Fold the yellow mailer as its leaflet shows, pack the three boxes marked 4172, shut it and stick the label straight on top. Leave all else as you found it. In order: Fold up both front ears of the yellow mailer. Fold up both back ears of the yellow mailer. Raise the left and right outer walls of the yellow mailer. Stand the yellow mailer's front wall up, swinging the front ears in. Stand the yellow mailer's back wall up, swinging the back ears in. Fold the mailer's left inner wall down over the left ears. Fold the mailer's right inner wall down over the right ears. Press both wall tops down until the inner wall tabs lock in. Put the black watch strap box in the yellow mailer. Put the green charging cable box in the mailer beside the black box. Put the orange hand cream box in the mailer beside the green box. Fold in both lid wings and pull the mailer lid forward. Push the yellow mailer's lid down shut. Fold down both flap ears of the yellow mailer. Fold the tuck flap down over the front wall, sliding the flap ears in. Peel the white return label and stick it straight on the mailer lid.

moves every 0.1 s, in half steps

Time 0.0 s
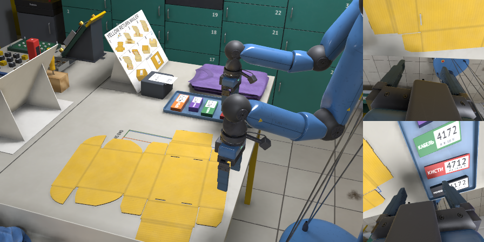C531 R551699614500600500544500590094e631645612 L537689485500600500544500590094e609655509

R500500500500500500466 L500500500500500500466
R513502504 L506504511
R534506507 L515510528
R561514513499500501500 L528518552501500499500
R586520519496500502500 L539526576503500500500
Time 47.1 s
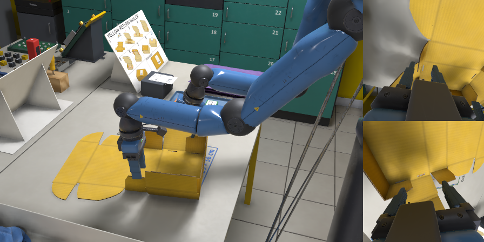C531 R501696560471595510406469513092e597650565 L469700503513599498515500599044e536631479

L465542500
L492542500500500500500
L506532500
hold
L500502500
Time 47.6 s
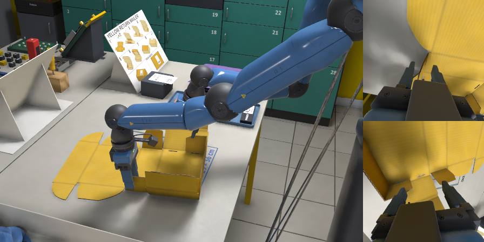C531 R501696560470595510406469513092e597650565 L465708503514599498515500599044e528624481

hold
L500500500500500500460
L501500501500500500460
R506510503499504501500 L500500503500500500460
R506510503499506501500 L500500506
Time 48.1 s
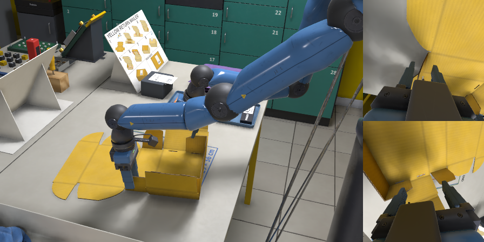C531 R501696560470595510406469515092e597650565 L465709504514599498515500599038e528624481

R506510503500506500500 L500500506
R507510501500506500500 L502500504500500500469
R507510501500506500500 L500500503
L500500503
R504510501500506500500 L499500504
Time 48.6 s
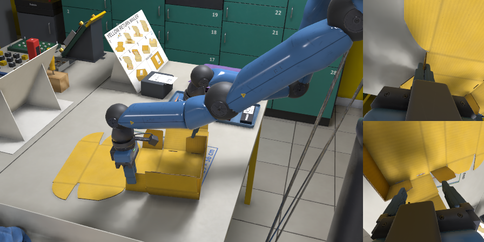C531 R501696561471595511407469518092e597650565 L465709505514599498515500599006e528623482

R506510503 L502498504500500508500
R504512501499506499500 L507494501502500518500
R507510501 L513490498504500528500
R507508501499504501500 L517488496506500535500
R506508503500506503500 L520488496506500541500
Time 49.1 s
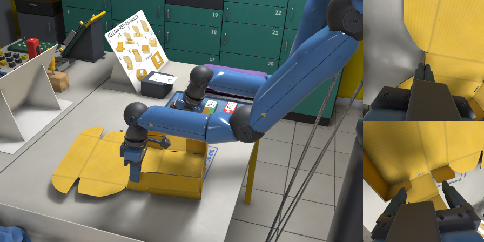C531 R501696561472595512407470522093e597650565 L467706504491600501515500599006e545637477

L521490498506500541500
R503508503500506500500 L520492499506500541500
R502510504 L518494501506500541500
R500510503500506503500 L521498500506500541500
R502508504500506503500 L523504499506502541500
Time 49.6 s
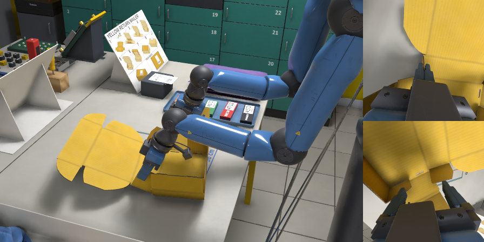C531 R502696561473595513408470527093e596649565 L472703504453588506514500599006e570648469

R500508503500504503500 L524510497506502538500
R500508503500504503500 L523516499504502531500
R500508503501504501500 L517520499504502520500
R500508503500504500500 L511524499502502507500
hold
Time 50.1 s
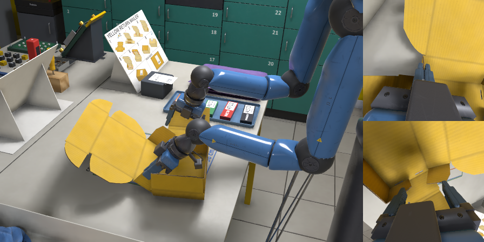C531 R502696562472595514409469529093e596649565 L476701503435575509514500599006e585650463

hold
hold
L515530498498500496504
L528536496
L538542494
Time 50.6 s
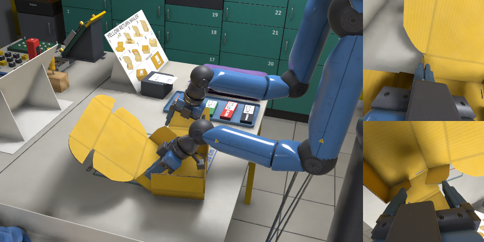C531 R502696562473595514409470529093e596649565 L478701503434574508513500599006e587650462

L539548495
L532552494
L529554494
R497510500 L515546495497504492504
hold
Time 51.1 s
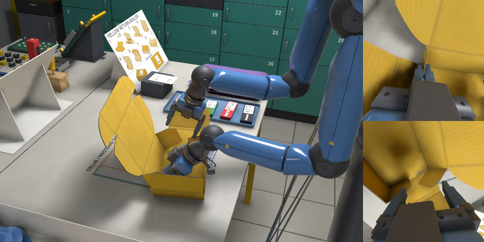C531 R502696562472595514409469529093e596650565 L486705502435575509513499599007e593650459

L494530500
hold
hold
R497514500497496492500
R494518497496492483500
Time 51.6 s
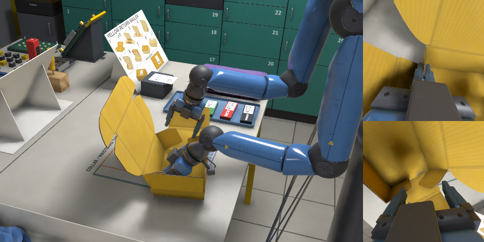C531 R502696562476596512408473528093e595649565 L486706502435575509514500599007e593650459

R496520499495494479500 L494524500498502496504
R497518500493496480500
R496518502495498485500
R497516503496500486500
R499514501498500490500
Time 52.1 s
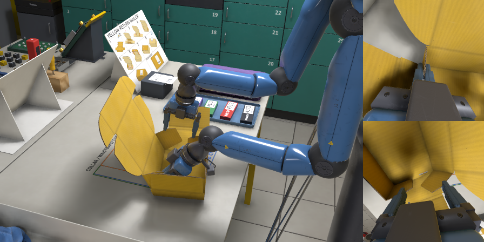C531 R501698562490599508404488526094e586647564 L486706502435576509514500599007e592650459

R497516500498500493500
hold
hold
R508520497497498489462 L494522503498502496540
R518522492495496482500 L494518503498502496540
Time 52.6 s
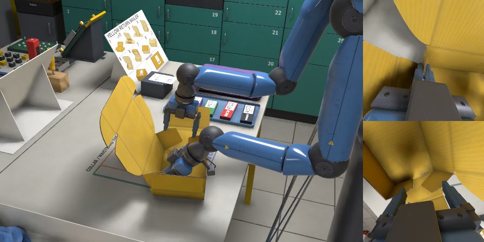C531 R502698561492599508404491526094e585647564 L486706502435576509514500599007e592650459

R522526490493494480500 L494498503498502496540
R524528492493492480500 L495470506500500497539
R520530493496490480500 L499442507500500497500
R510526495496490483500 L510430504500502494500
R503520494495490490500 L528422496499500486500
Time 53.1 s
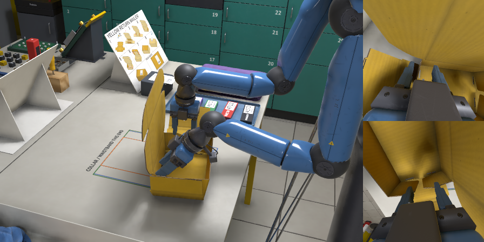C531 R506699560501600505402500520055e584647564 L488693503438578510515499599048e593650459

R500520494498490493500 L545418487500500476500
R498520496498492493500 L553418480503500470500
R498520496497494494500 L554424473507500469500
L539440454514498470500
L519458434521496471500
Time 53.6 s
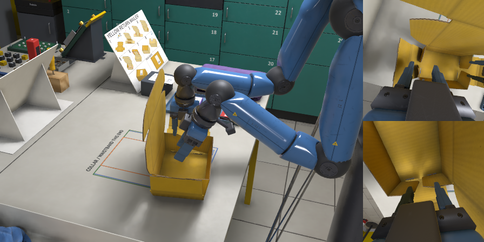C531 R506699559501600505401501515055e583647564 L502673494460590517513487598048e594650459

L497476417531494474500
L481492407537492480500
L480516409545492484500
L485536419553492489500
L488550435553492492500
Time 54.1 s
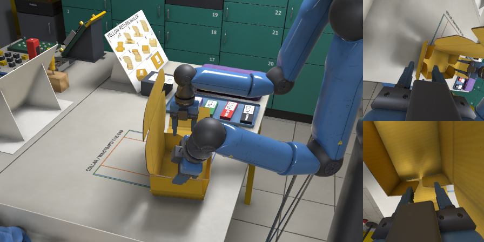C531 R505699559502600505401501515055e583647564 L499675470472581552502447585048e590650461

L492558455548492495500
L495570482535496497500
L498582509520500496500
L497574519510500495500
L498556517507500495500
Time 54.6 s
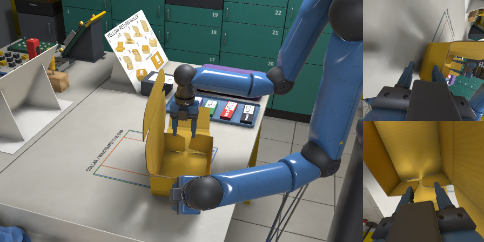C531 R505699559502600505401501515055e583647564 L499693469473566570499427569048e588650460

L496532510
L496512504
hold
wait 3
L493504502
L490504502
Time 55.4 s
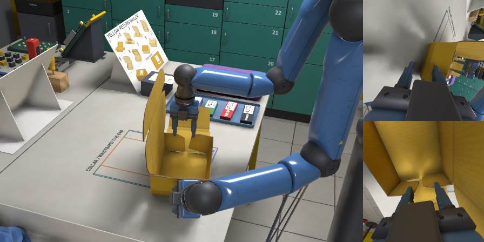C531 R505699559502600505401501515055e583647564 L499696470474566570498427568048e588650460

hold
hold
hold
L495504523500506500500
L498506547500510500500
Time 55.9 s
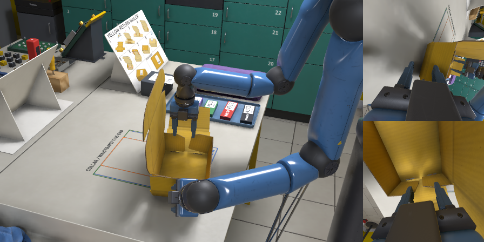C531 R505699559502600505401501515055e583647564 L499696473475566571500427568048e587650460

L499506564497514500500
L499506572497514500500
L499506578497516500500
L502506578496516499500
L502506575493514499500
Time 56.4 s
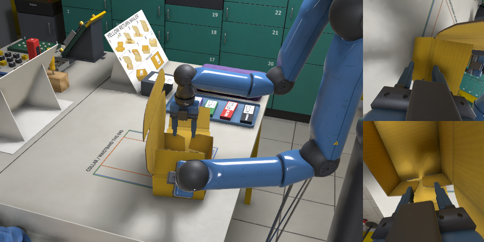C531 R505699559502600505401501515055e583647564 L500697493486569571510429570048e587650460

L502508569487512499500
L500514551472508501500
R501522501500498494500 L496520531458502502500
L495526520450500501500
L495532512448498501500
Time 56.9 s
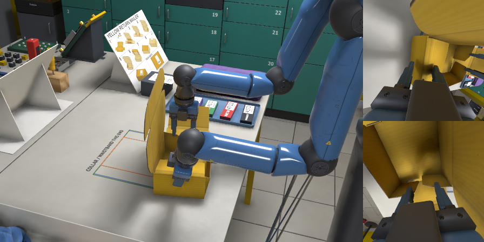C531 R505699559501600505401500515055e583646564 L501701502488588546514456589048e586650461

L495540506448498504500
L494548503448498507500
L493552496457496512500
L492552490467494519500
L497546489478494521500
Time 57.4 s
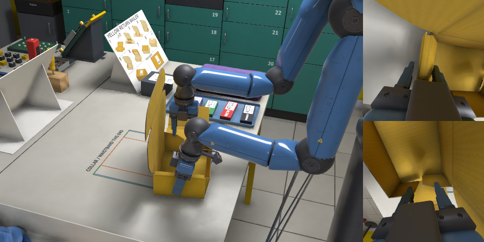C531 R505699559502600505401501514054e583647564 L500712502476597509513494599048e585650463

L497538492484496518500
L497524494491498510500
hold
hold
L498510490499500501462
L496510483
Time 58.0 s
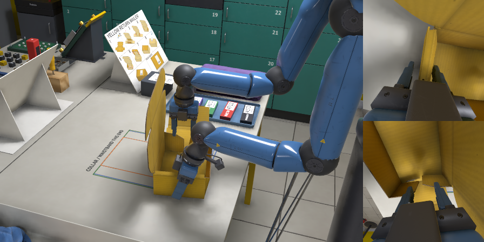C531 R505699559501600505401501514054e583646564 L500715501469595505512499599049e588650462

L496510483
hold
L495508487500500500500
L495504485
R504520501
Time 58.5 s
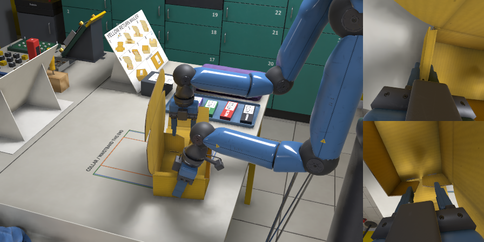C531 R505699559502600505401501514055e583646564 L500715500470595505512498599020e588650462

L498504490
L498502490
L497504492
L497510492
L498520493
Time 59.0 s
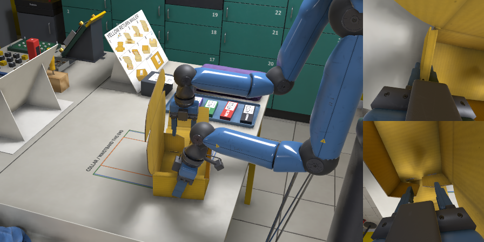C531 R505700559501600505401500514055e583647564 L500715500470595504511499599019e588650462

L498528493
L498536493
L498540493
hold
L498532493
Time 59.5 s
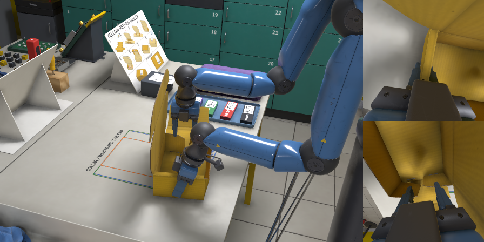C531 R506700559501600505401501514055e583646564 L500715500469595504511500599018e587650462

L498526493
L500524494
L500524494500502500504
hold
hold
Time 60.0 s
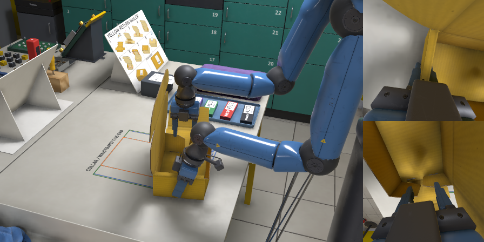C531 R506700559502600505401501514055e583647564 L500715500469595503511501599017e587650462

hold
hold
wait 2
R496492502500502497493 L498522496501502499504
R497470503499506499500
R504448504495522506500
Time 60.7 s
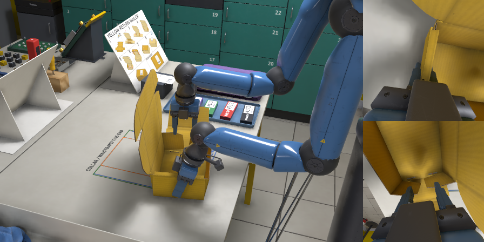C531 R506697559502600504401501516052e583647564 L500715500469595503511501599016e588651461

R513438506489542515500
R522438509484560523500
R523444513483570528500
R521452519483570525500
R514460523480566519500
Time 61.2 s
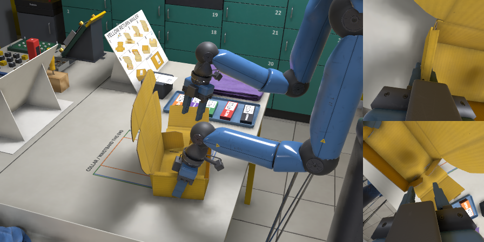C531 R512680563480598496425488565048e598650566 L499715500469595503511501599016e587650462

R506474535476560511500
R499486548472558501500
R493492564463562496500 L500522497
R491496575457566494500
R490496580456568492500
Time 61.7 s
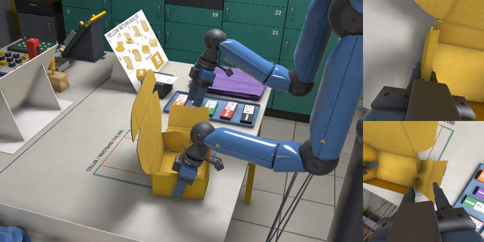C531 R513676578471594481476512596048e601650569 L499715499469595503511501599016e588650461

R490500580456566492500
R494516578449552494500
R496534572443538500500
R501548558445522504500
R503556538454510506500
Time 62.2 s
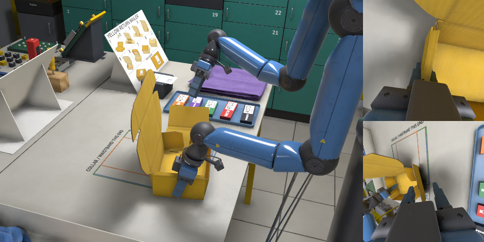C531 R513681597460578451517558580048e597649577 L499715499469595503511501599016e588650461

R499566510466504504500
R495570485480500501500
R495560476489498498500
R496544480494498497500
R497524489 L500522497
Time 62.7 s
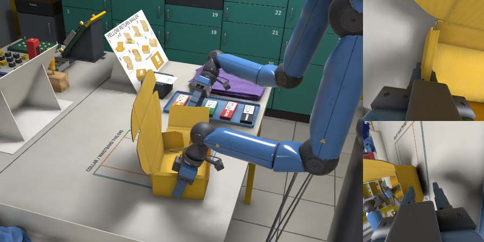C531 R513697596459566437516573566048e595648580 L499715499469595503511501599015e588650462

R497510494500500500500
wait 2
R496500502
hold
R494502500
R493502502
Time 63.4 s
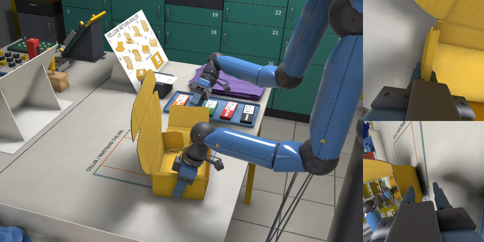C531 R513698595459566437516573566048e595648579 L499715499469595503511501599015e588650462

hold
hold
hold
R492500473501496499500
R488498448501492499500
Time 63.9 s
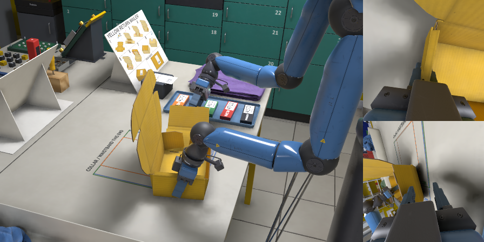C531 R511698592460566436515573567048e595648579 L499715499469595503511501599015e588650462

R485498430501490499500
R484498423501490499500
R483498417500488500500
R483498417501488501500
R486502417503486500500
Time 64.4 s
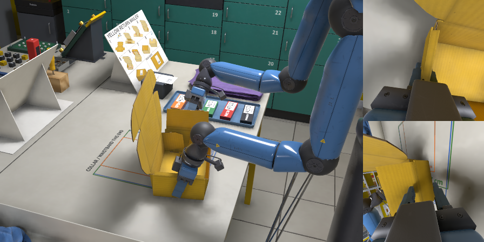C531 R508697570467567434508572569048e597649573 L499715499469595503511501599015e588650462

R486504420504486498500
R487510434520488496500
R488516451536492493500
R490524467546496491500
R492530482552500490500
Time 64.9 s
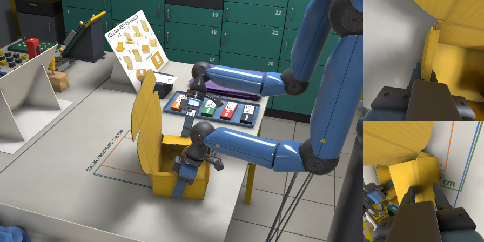C531 R506700557477585453505549587048e597650569 L499715499469595503511501599015e587650462

R491538492555502490500
R491548498555504493500
R490572499551506500500
R489506501499500499500 L490506499501500499500 B500500500
R489508501490500496500 B500500500
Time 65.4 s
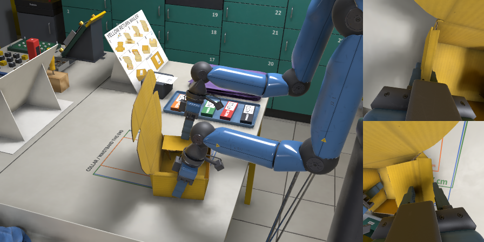C531 R506699557479595477506525597048e597649567 L500715499470595503511501599016e586650462

R489508501
L493506499500500500500
L500506500
R500508500
hold
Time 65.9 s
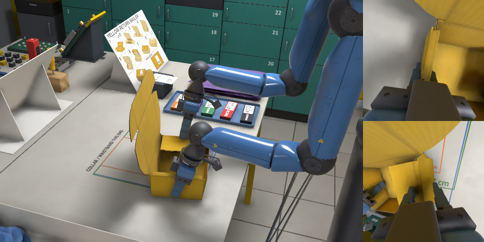C531 R505699557479594474506527596047e596650567 L498715499470595502511501599015e586650462

hold
hold
hold
R503506503490498499492
R504502504480496498500
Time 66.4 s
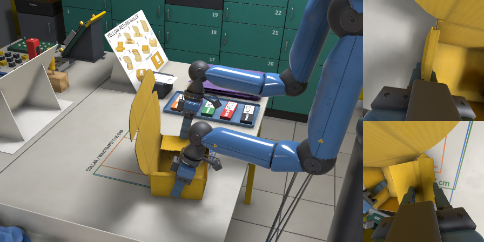C531 R505699557479593469505532594048e596649568 L498715499470595503511501599015e587650462

R503500508476494500500
R502502510473494503500
R501502511473496503500
R501502511479496502500
R500504508489498501500
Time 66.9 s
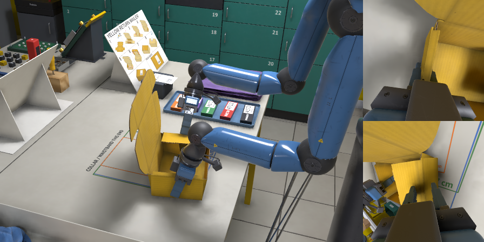C531 R505699559480583449500552585040e595649570 L498715499470595503511501599015e587650462

hold
R500504503500500500500
hold
hold
R500516497
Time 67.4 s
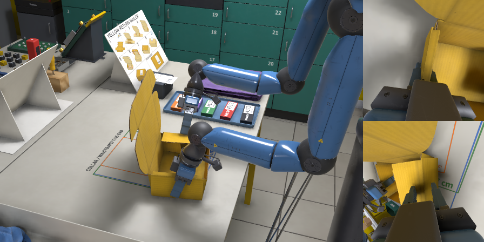C531 R505699559480583448500553585040e595649570 L498715499470595503511501599015e587650462

R500530494
R500540494513502498500
R501554493527506497500
R502568491538510500500
R492504500500500500500 L493504502500500500500 B500500500
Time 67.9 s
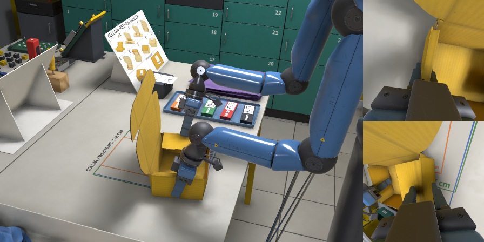C531 R506699559477588459501543590040e596649569 L499715499470595503511501599016e586650463

R492506500487496496500
hold
L497504500
hold
L501504499500500500500
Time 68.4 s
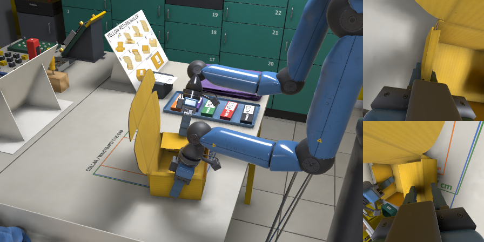C531 R504700559479586453500548588040e594649570 L498715499470595502511501599015e586650462

R501506501501500499503
R501506501501500499500
hold
hold
hold
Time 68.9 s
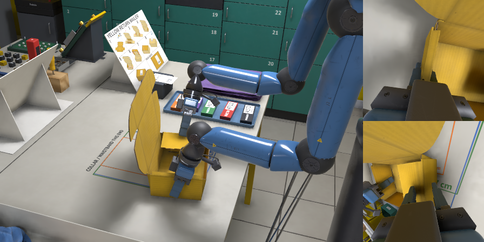C531 R504700559479586453500548588043e595649570 L498715499470595502511501599015e586650462

R504498504493500499511
R507492507486498501500
R507490507483498501500
R506492503480496501500
R500492492480496501500
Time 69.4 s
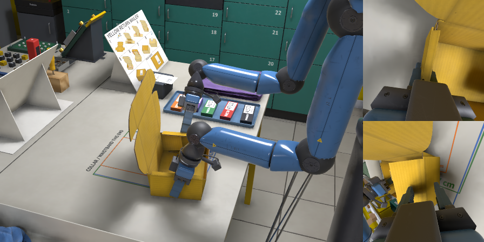C531 R505697559479578441498560580054e594649571 L498715499470595503512501599015e586650462

R496496486482496502500
R495498490489498501500
hold
hold
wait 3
R504502498
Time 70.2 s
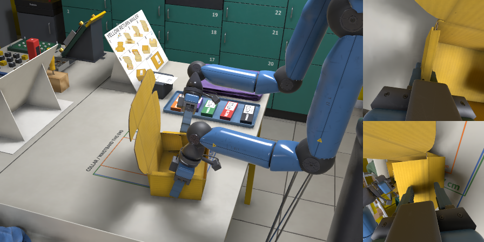C531 R505697557480574435497565576054e593649572 L498715499470595503512501599015e586650462

hold
hold
hold
R499512501
R496522502499500501500
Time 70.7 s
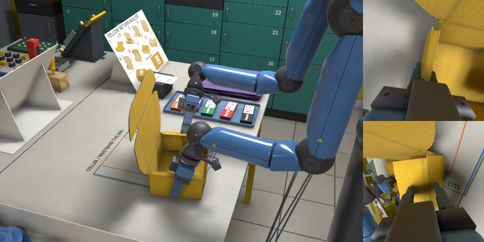C531 R505698557480574435497565576054e593649572 L498715499470595503512501599015e586650462

R496528502501500501500
R496528502504500501500
R497526503508502500500
R499524504513502498500
R497518503
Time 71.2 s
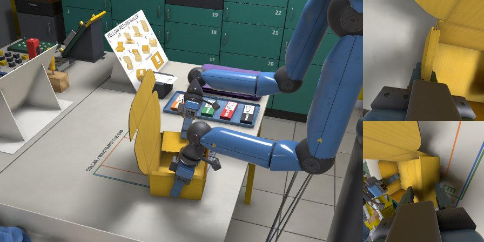C531 R505704558479576439497562578054e593649572 L498715499470595503512501599015e586650463

hold
hold
hold
R501508499513504498493
R501512499527506497500
